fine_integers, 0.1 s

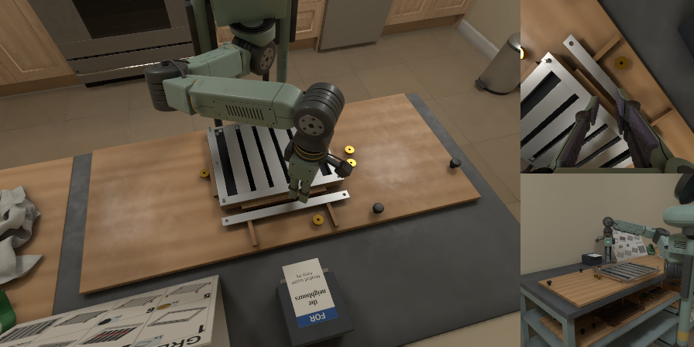R 713 5 970, 0 0 -100, 75 -66 0, 26. Base. Camera 1026 -164 1556, -54 12 -84, 24 97 -1
71337,481,97029,28586,12991,-19,2644,0,0,0

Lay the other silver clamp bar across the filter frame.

71994,2160,96929,25340,18539,-13,2647,-10,-2,-1
